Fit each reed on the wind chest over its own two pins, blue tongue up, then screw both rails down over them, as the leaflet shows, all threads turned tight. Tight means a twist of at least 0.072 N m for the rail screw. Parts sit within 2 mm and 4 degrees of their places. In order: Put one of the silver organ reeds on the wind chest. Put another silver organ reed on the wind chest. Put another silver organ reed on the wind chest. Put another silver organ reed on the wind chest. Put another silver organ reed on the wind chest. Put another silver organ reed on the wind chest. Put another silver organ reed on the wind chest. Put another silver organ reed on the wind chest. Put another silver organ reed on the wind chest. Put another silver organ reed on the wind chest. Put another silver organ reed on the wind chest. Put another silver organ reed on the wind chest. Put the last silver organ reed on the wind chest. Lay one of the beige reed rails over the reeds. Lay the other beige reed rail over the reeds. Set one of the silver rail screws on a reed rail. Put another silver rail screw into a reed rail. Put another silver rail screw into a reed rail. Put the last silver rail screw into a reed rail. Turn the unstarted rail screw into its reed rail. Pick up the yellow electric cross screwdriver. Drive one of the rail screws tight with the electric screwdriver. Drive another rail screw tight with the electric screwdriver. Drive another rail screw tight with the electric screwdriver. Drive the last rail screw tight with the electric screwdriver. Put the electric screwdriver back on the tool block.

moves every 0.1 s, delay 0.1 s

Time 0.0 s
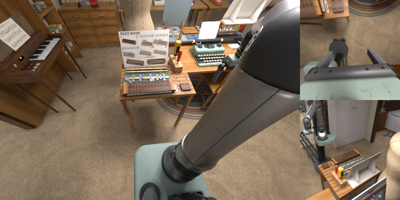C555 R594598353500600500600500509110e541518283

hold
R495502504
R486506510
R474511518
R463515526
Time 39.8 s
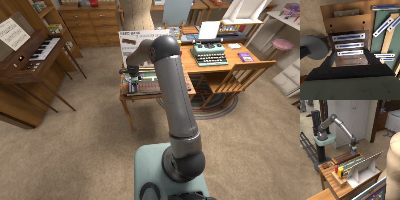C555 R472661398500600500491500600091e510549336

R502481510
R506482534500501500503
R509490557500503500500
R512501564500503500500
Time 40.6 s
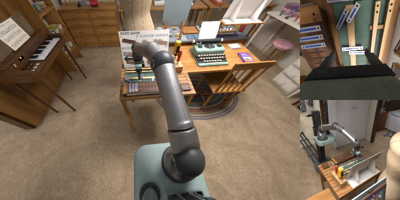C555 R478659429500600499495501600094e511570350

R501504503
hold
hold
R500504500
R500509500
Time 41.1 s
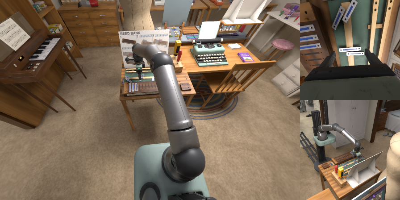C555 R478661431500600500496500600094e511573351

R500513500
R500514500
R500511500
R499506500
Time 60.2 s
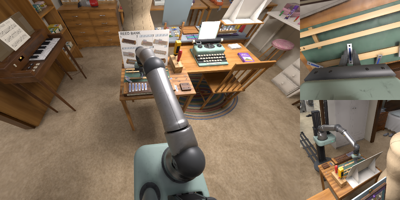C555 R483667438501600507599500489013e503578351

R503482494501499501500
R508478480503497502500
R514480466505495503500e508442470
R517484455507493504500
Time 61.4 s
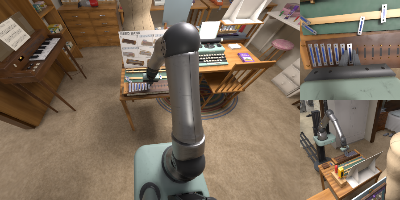C555 R497658402487596525599511509013e518537325

hold
R500502500
R500504500
R499505500500499499500
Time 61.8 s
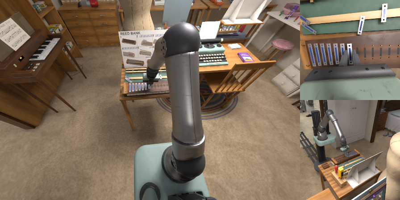C555 R497659402487596525599511509013e519538326

R500504500
R500502500
hold
hold
R500500500500500500510
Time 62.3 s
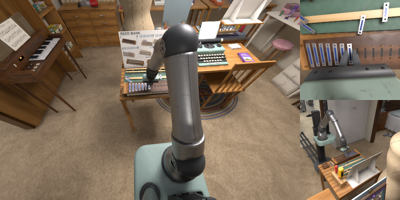C555 R497660402488596525599510510013e518538326

R500500500500500500505
hold
hold
R501496500500501501500
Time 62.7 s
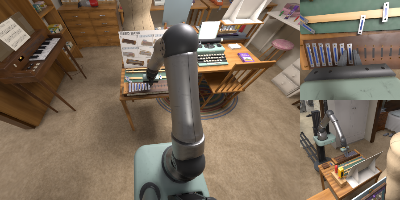C555 R497660402488596525599510510018e518538326

R504487500499503501500
R518484500496513502520
R538490501492528504500
R552496503490538505538
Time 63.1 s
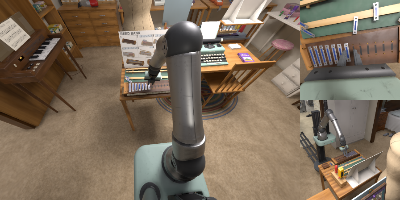C555 R503656402489597522599513495036e519536324

R555498503490541504500
R554498502490541503520
R554498502490541502500
R554499501491541501500
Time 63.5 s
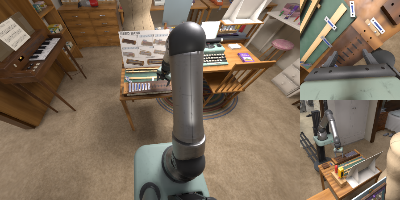C555 R526654402494599513576513436079e522537326

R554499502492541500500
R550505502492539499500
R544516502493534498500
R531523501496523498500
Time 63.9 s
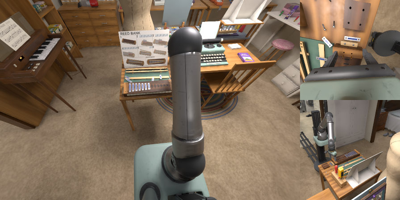C555 R549656403498600502525503403079e524542332

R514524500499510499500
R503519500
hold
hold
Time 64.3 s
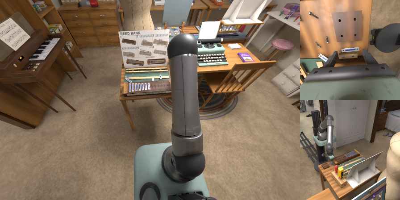C555 R555665403500600500511500401079e525549339

hold
hold
R502502509
R505505517500499500500
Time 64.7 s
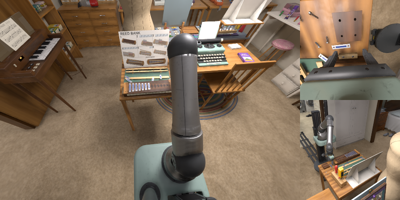C555 R555665404500600500511500401079e525550339

R506507519500498500500
R505507516500498500500
R502510509
R501512503
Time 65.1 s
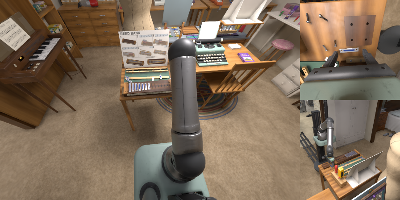C555 R557668411500600500513500401079e527555344

R500509501
R500505500
R499503500
hold
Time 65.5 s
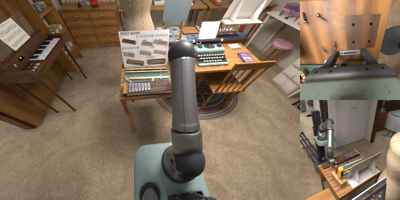C555 R557671411500600500513500401079e528558346

R500500500
R500499500500500500478
hold
R500500500
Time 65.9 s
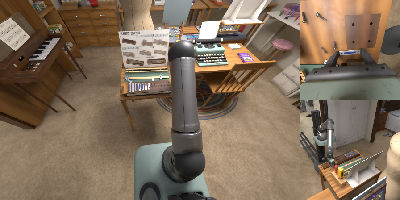C555 R557671411500600500513500401066e528558346

hold
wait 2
R500491500
R498479500
R491465498
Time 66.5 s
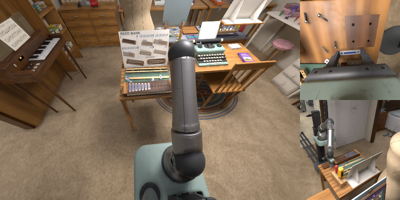C555 R557667411500600500514500401066e527556344

R481458496
R467463493500501499500
R454476490
R447491489499501500500
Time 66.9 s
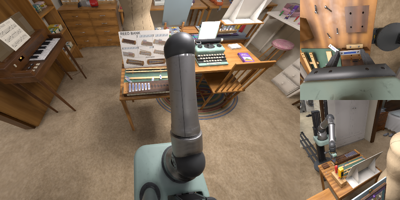C555 R546653409500600501513500401066e522548337

R446501489499502500500
R445507489
R445510489500501500500
R449511490500501501500
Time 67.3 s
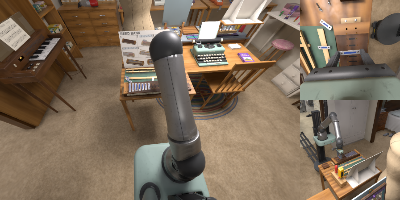C555 R522654404501600500511500401066e511544331

R453511491500501501500
R466511493
R479510495
R491505498
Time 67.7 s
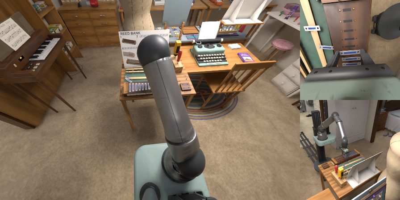C555 R505658401500600500510500400066e502546328

hold
hold
hold
R500502500500501499500
R500504500
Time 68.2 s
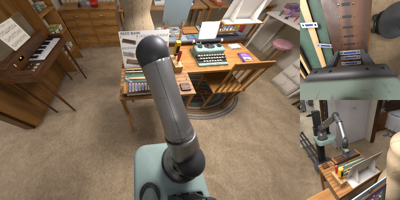C555 R503659401500600500509500400066e500546328

R499506500
R500505500
R500503500
hold
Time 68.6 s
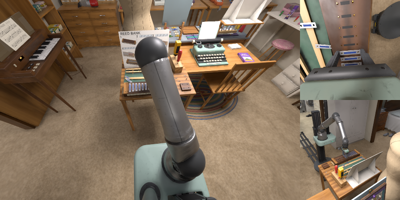C555 R503661401501600500509500400066e500547329

hold
R500500500500500500510
R500500500500499500507
hold
hold
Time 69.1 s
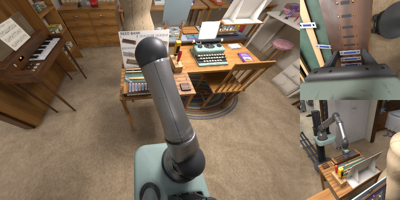C555 R503661401501600500509500400074e500547329

R499496500
R497488501500499500500e496496494
R481481508501491501500
R457480518502479503500
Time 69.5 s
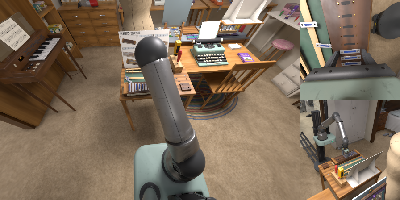C555 R502659401501600500510500400073e499547328

R443482525503472504503
R441485526503471504500
R441488525504472503500
R441492525504472503500
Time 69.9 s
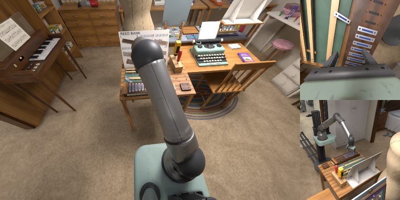C555 R481651411495600503546505411076e496550330

R446504523504474503500
R455522520504478503500
R468530514503485502500
R484528507502492502500
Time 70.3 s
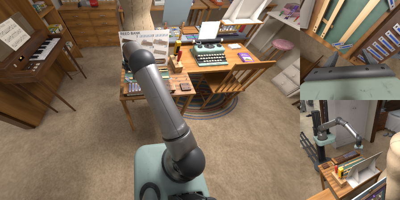C555 R457653421490599506576512436076e491563337

R496519502
hold
R500502500
hold
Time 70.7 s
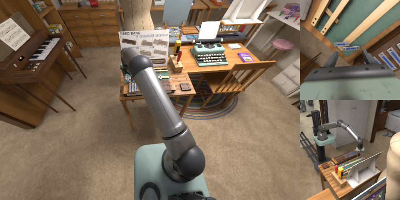C555 R453662422488599506580514441076e490569340

hold
R500504500
R500509500
R500513500
